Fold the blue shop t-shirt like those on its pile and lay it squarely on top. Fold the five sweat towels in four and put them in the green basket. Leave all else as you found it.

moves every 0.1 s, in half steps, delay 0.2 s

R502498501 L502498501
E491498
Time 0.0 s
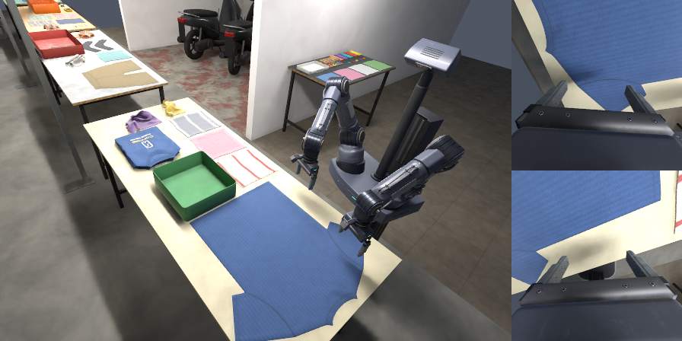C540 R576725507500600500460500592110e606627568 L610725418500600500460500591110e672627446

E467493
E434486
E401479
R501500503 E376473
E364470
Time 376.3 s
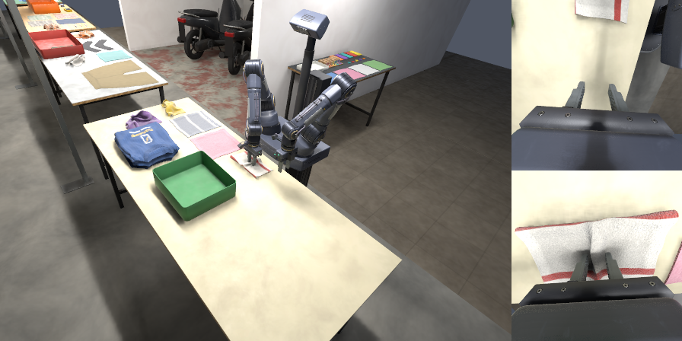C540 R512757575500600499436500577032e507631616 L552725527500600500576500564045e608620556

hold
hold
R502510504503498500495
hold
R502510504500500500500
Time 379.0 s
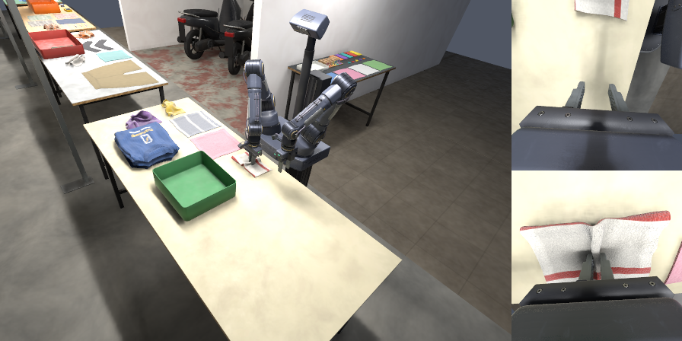C540 R512757575499600499436500577010e507631615 L552725527500600500576500564045e608620556

R501510506500498500495
R501510506502500501495
hold
hold
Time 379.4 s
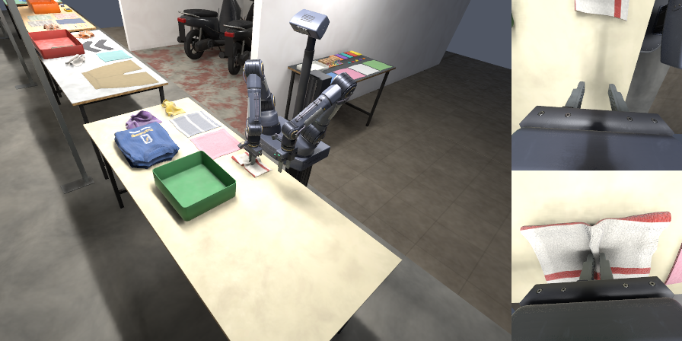C540 R512757575500600499436501577010e507631616 L552725527500600500576500564045e608620556

R501500506
R501488506
R501480506
R500474503
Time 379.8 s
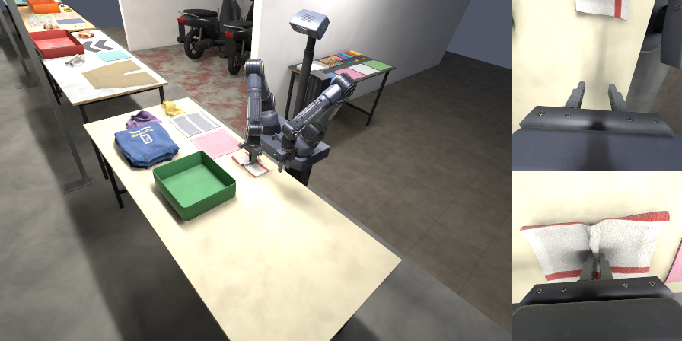C540 R512756575499600500436500577009e507631616 L552725527500600500577500564045e608620556

R502474501
R502474501
R500472503
R500474503
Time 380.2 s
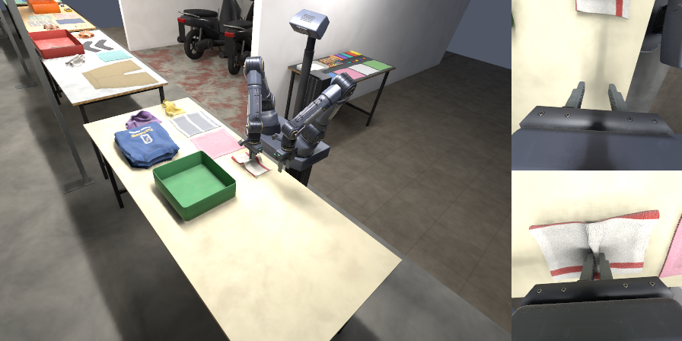C540 R512751575499600500436499577009e507629620 L552725527500600500577500564045e608620556

hold
hold
hold
R500498503
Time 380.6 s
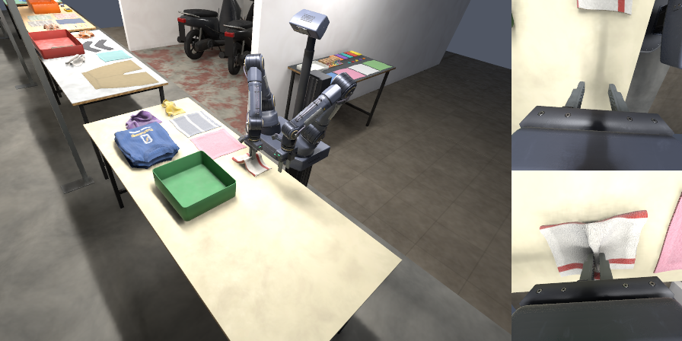C540 R512747575499600500436500577009e507626623 L552725527500600500576500564045e608620556

R500496503
R500486503
R502474501
R502464501
R502462504
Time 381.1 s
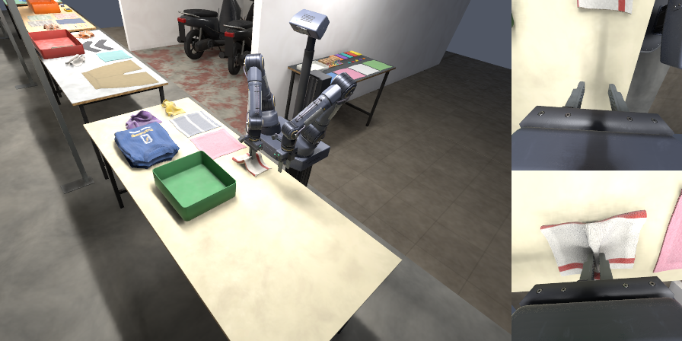C540 R512747576499600500436499577009e507626624 L552725527500600500576500564045e608620556

R500458503
R500456503
R500454500
R500454500
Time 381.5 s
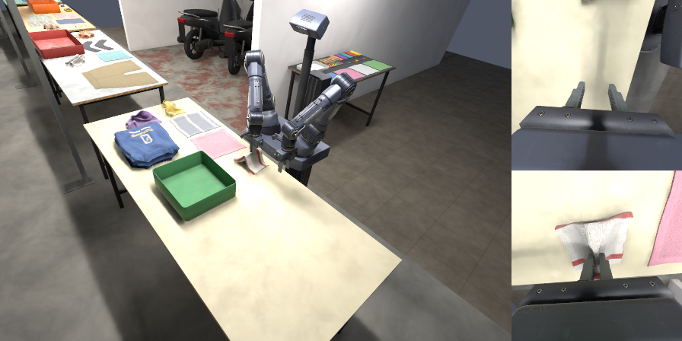C540 R512738576499600500436500577009e508623630 L552725527500600500576500564045e608620556

R498458499
R497460497
R495462496
R497464495
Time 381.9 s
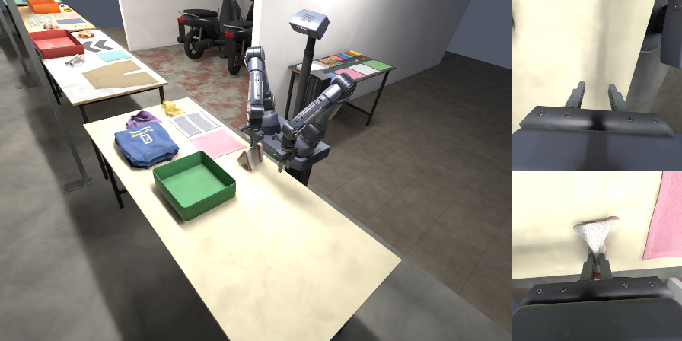C540 R512729575499600500436500577009e508621636 L552725527500600500576500564045e608620556

R497470495
R495474496
R495476496
R495480496
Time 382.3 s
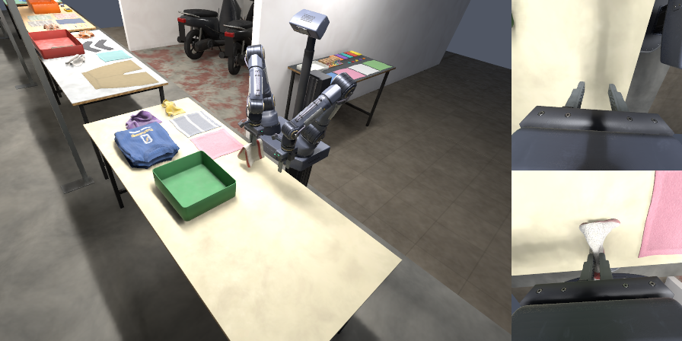C540 R511721574499600500436500577009e508620640 L552725527500600500576500564045e608620556

R498488499
hold
hold
hold
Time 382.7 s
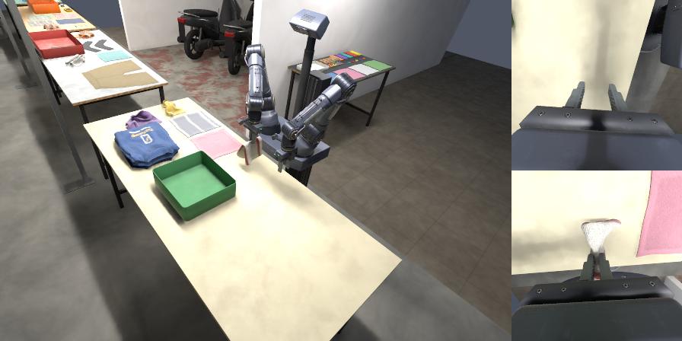C540 R510717573499600500436499577009e508620641 L552725527500600500576500564045e608620556

hold
hold
hold
hold
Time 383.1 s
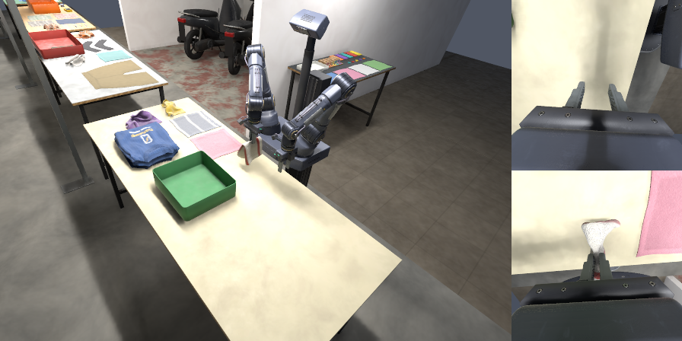C540 R510717573499600500436499577009e508620641 L552725527500600500576500564045e608620556

hold
hold
hold
hold
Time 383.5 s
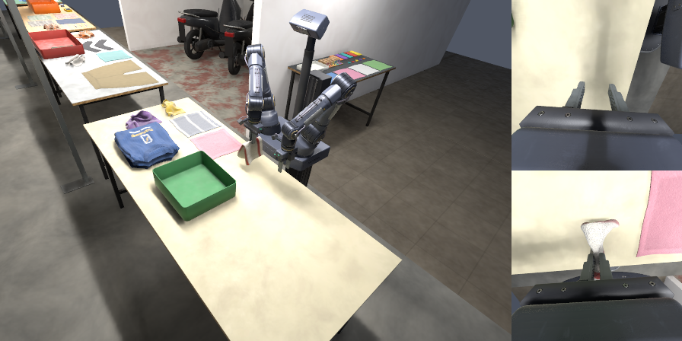C540 R510717573499600500436499577009e508620641 L552725527500600500576500564045e608620556

hold
hold
hold
hold
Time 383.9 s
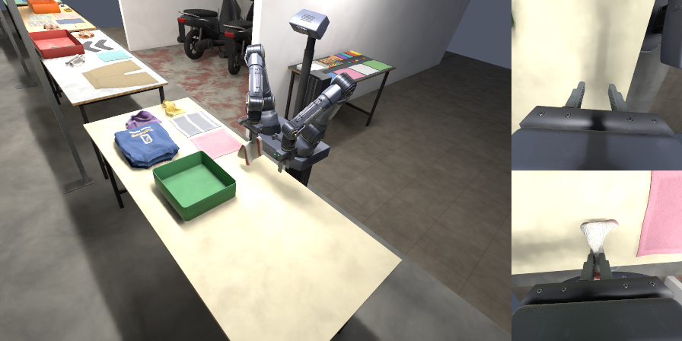C540 R510717573499600500436499577009e508620641 L552725527500600500576500564045e608620556

hold
hold
hold
hold
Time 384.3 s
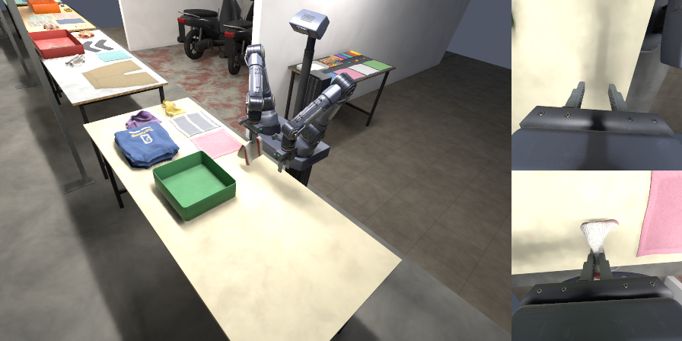C540 R510717573499600500436499577009e508620641 L552725527500600500576500564045e608620556

hold
hold
hold
hold
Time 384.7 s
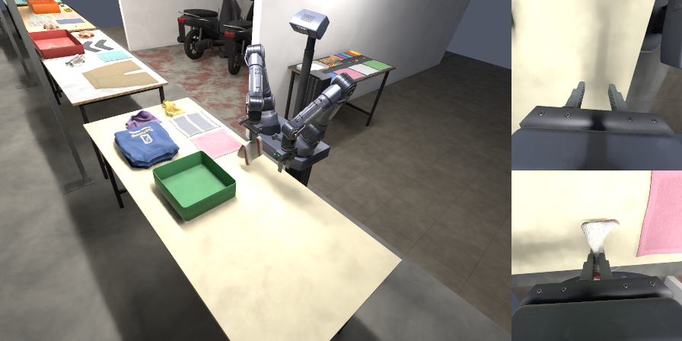C540 R510717573499600500436499577009e508620641 L552725527500600500576500564045e608620556

hold
hold
hold
hold
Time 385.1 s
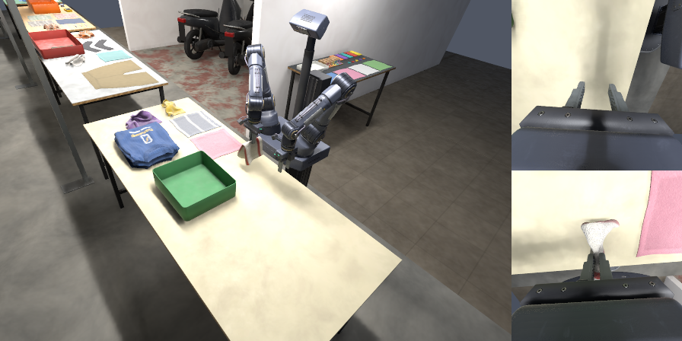C540 R510717573499600500436499577009e508620641 L552725527500600500576500564045e608620556

hold
hold
hold
hold
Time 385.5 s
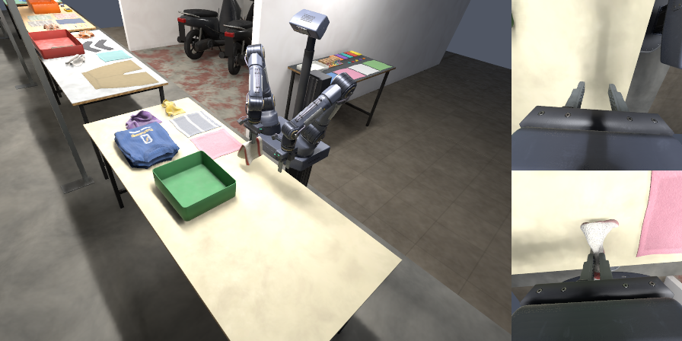C540 R510717573499600500436499577009e508620641 L552725527500600500576500564045e608620556

hold
R494488482494500498500
R486478463490498497500
R483472452490498497500
R481470448488500495500
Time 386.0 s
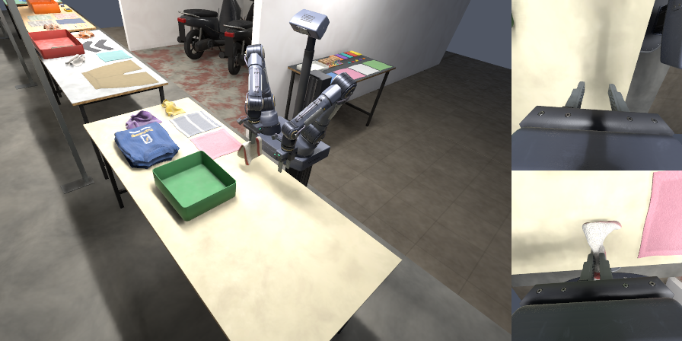C540 R510716570500600497436502577009e508620641 L552725527500600500576500564045e608620556

R482468444485500496500
R478466438485498496500
R478468433485498496500
R477468424483500496500
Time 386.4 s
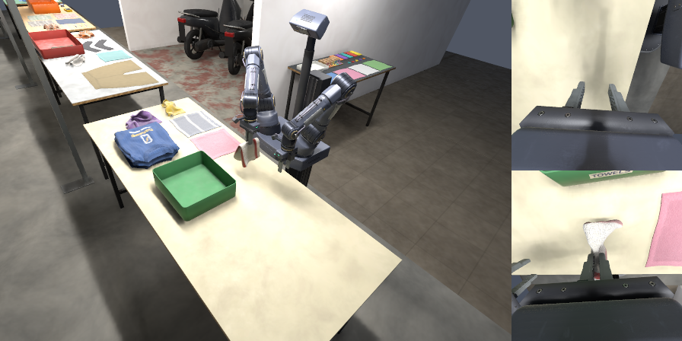C540 R505710558503599489436511576009e506621638 L552725527500600500576500564045e608620556

R478470417481500495500
R477472411479498493500
R474476403478498492500
R476482400477498494500
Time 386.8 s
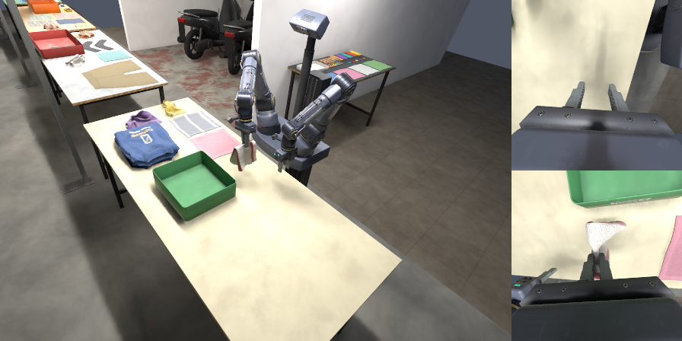C540 R501703541507597477436522573008e503624631 L552725527500600500576500564045e608620556

R479488397475496495500
R480494393474496494500
R477500396474496491500
R480504401474496491500
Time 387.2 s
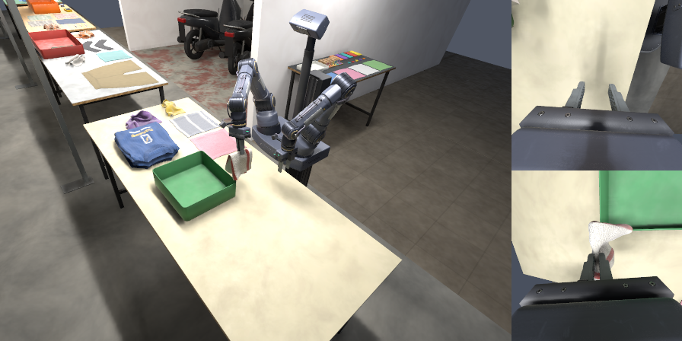C540 R496700522512593465435534568008e499632619 L552725527500600500576500564045e608620556

R482508412474496494500
R485512420475496495500
R484516438483496496500
R487520450488498495500
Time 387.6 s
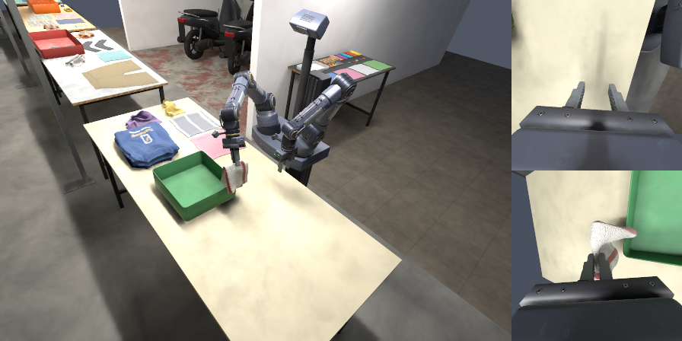C540 R492702498519583448436551558008e495644607 L552725527500600500576500564045e608620556

R488522464493498496500
R490524474493498496500
R491522482493498496500
R491524485
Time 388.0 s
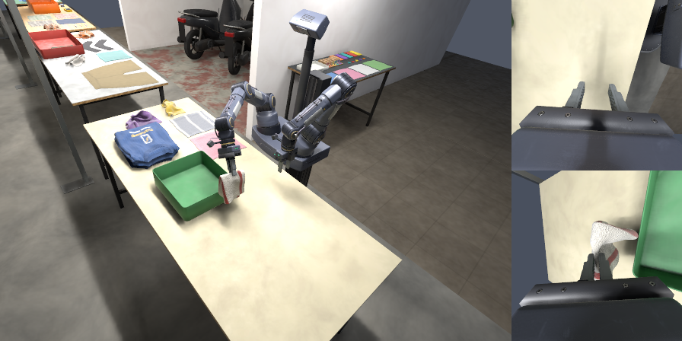C540 R489707487522578442436557552008e493655599 L552725527500600500577500564045e608620556

R493522489494498498500
R494522492494498498500
R493520496495500496500
R493516499495500496500
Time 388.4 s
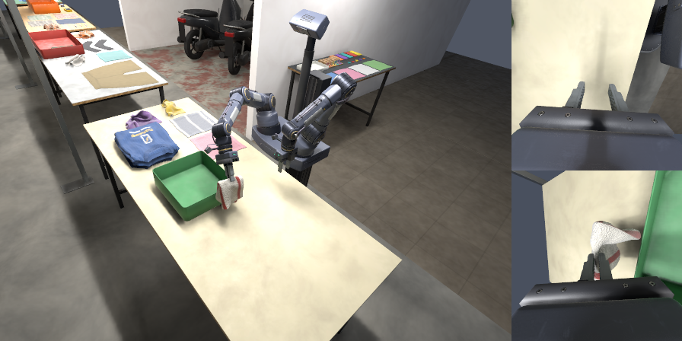C540 R487711484524576440437560550008e491661596 L552725527500600500577500564045e608620557

R488516511498500496500
R482514524501500496500
R478512533504498495500
R472512537504498495500
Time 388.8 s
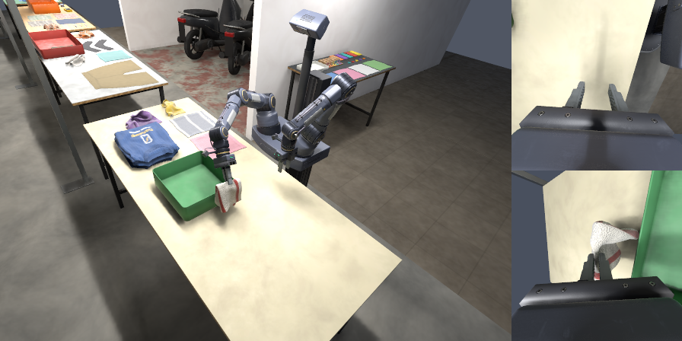C540 R485716484526574438439562549008e488664596 L552725527500600500576500564045e608620556

R470516540505500494500
R470518540505500494500
R471520538505500494500
R472524537506500492500
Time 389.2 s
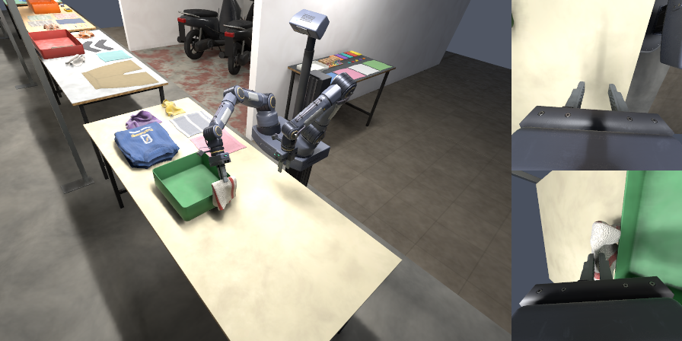C540 R479720492529575441441563551008e483663601 L552725527500600500577500564045e608620556

R474526535506500492500
R478528533506500492500
R480526530505500494500
R481522526505500494500
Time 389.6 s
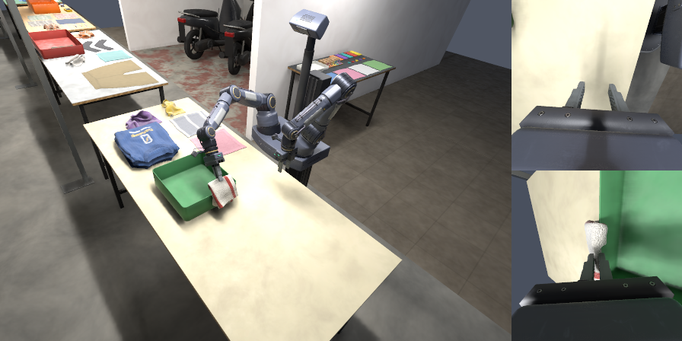C540 R473725499533576444444564553008e477664604 L552725527500600500576500564045e608620556

R489512517
hold
R500498503
hold
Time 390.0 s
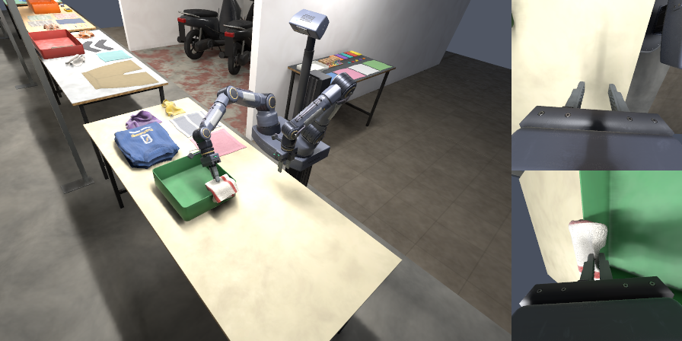C540 R469729503536576446446564555008e474666606 L552725527500600500576500564045e608620557

hold
hold
hold
hold
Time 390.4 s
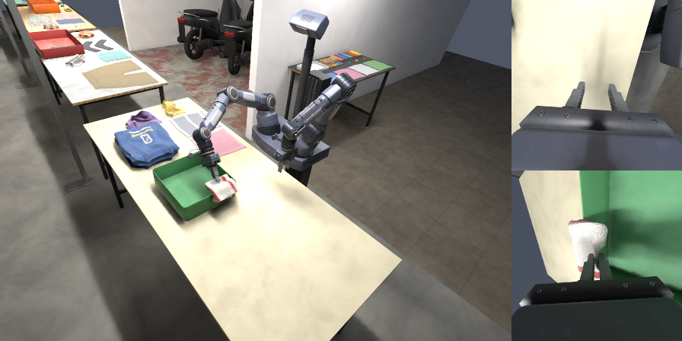C540 R469729503536576446446564555008e474666606 L552725527500600500576500564045e608620557

hold
hold
hold
hold
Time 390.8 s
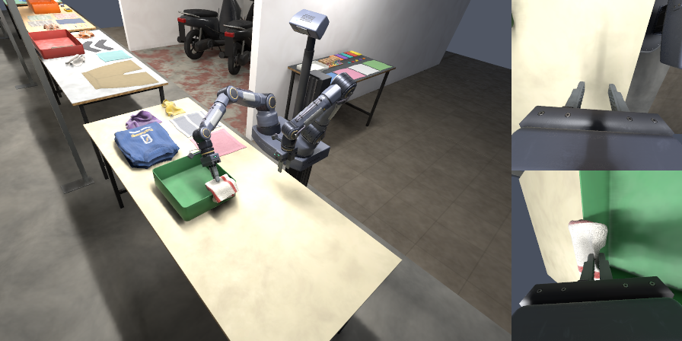C540 R469729503536576446446564555008e474666606 L552725527500600500576500564045e608620556

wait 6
R496504507
R493510512501500498500
R490514515503500497500
R490516515504502495500
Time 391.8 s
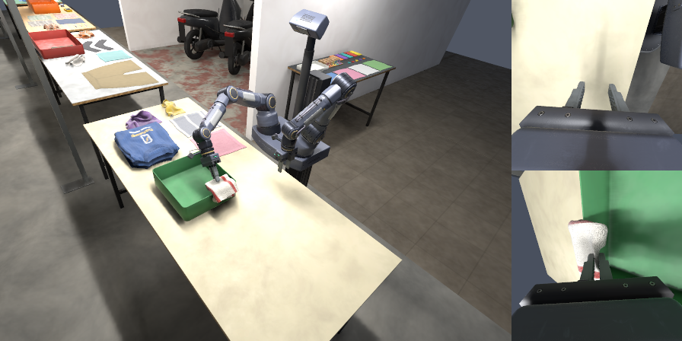C540 R469730503536576447446564555008e474666606 L552725527500600500577500564045e608620556

R490518515
R492520516503500497500
R490520518503500497500
R489520517503500497500
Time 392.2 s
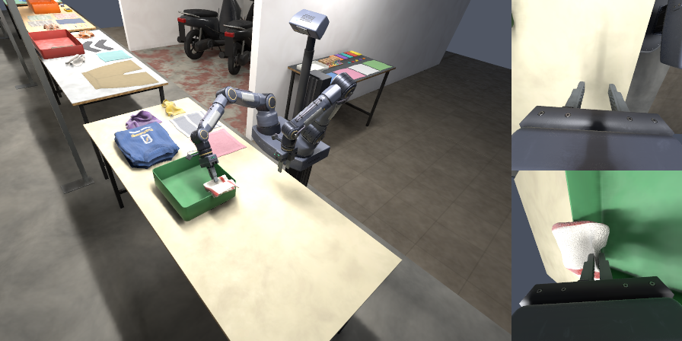C540 R467733506537577448448564557008e472668607 L552725527500600500576500564045e608620556

R489520517503500497500
R489522517503500497500
R487522515
R486524517500500497500
